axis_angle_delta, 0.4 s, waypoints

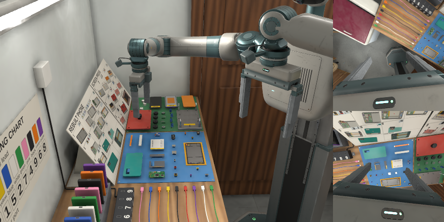R 498 -446 238, 0 0 -100, -80 -60 0, 128. L 500 153 426, 0 0 -100, 0 -100 0, 128. Base. Camera 1152 577 843, -54 -70 -46, -79 62 -2

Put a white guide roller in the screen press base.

right position: -3.2 -5.4 -1.8; rotation: 0.01 0.03 -1.00 5.7; gripper: 6.7
left position: 0.0 0.0 0.0; rotation: -0.60 -0.72 0.34 0.1
base: 0.0 0.0 0.0
